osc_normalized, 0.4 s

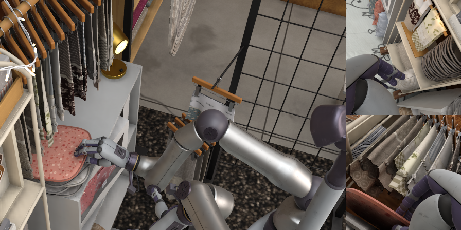R 678 90 89, 82 41 -39, 35 17 92, 10, tips 17 35 135, 23 62 138, 5 62 137, -11 27 71. L 336 209 256, 77 -30 -56, 11 -81 58, 106, tips 17 12 136, 28 -115 137, 5 -116 138, -18 -116 134. Camera -78 858 1547, 33 -57 -75, -80 -60 10

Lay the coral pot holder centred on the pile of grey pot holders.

[0.017, 0.007, 0.015, -0.147, 0.276, -0.001, 0.39, -0.001, -0.065, 0.011, 0.008, 0.082, 0.001, 0.000, 0.080, 0.001, -0.001, 0.005, 0.051, 0.000, 0.000, 0.000, 0.000, 0.000, 0.000, -1.00, 0.000, 0.000, 0.000, 0.000, 0.000, 0.000, 0.000, 0.000, 0.000, 0.000, 0.000, 0.000]
